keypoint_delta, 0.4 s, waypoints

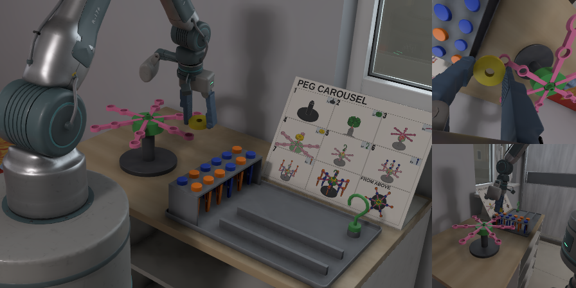R -47 652 1489, 0 99 15, -92 -6 39, 54. Base. Camera 835, 2 44 90, 100 -3 0

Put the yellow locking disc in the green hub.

R395488558488499527491498492 B500500500
